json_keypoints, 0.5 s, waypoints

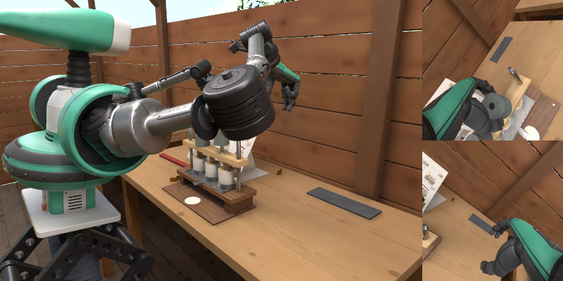R 510 -259 387, 0 0 -100, 100 -1 0, 60, tips 15 9 124, 23 84 125, 6 84 125, -10 40 66, -21 39 59. L 502 -10 276, -18 8 -98, -89 41 20, 51, tips 15 -14 124, 24 -80 126, 6 -80 125, -10 -43 56, -22 -41 51. Base. Camera -154 -842 553, 57 77 -28, 80 -60 -3
{"right": {"points": [509.9, -259.9, 507.5, 470.4, -259.0, 387.4, 550.2, -259.8, 387.6], "thumb": [15.0, 9.2, 124.5], "index": [23.5, 83.6, 125.5], "middle": [6.0, 84.3, 125.3], "ring": [-9.9, 40.4, 65.7], "little": [-21.2, 38.7, 59.2]}, "left": {"points": [524.0, -19.4, 393.7, 470.1, 4.8, 283.3, 533.8, -24.3, 269.0], "thumb": [15.4, -13.7, 124.3], "index": [24.2, -79.9, 125.6], "middle": [6.2, -80.2, 125.4], "ring": [-9.8, -42.8, 55.8], "little": [-22.0, -41.5, 50.8]}, "base": [0.0, 0.0, 0.000]}

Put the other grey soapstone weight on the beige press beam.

{"right": {"points": [509.4, -259.7, 507.7, 469.9, -258.8, 387.6, 549.7, -259.7, 387.9], "thumb": [15.0, 8.8, 124.5], "ring": [-10.0, 40.5, 65.7], "little": [-20.9, 38.6, 59.2]}, "left": {"points": [522.8, -18.7, 376.7, 476.4, 1.6, 264.4, 526.8, -21.5, 253.6], "thumb": [17.1, -36.8, 120.2], "index": [22.8, -67.6, 124.1], "middle": [6.0, -67.7, 123.0], "ring": [-10.0, -42.3, 56.0], "little": [-21.7, -41.5, 50.8]}}
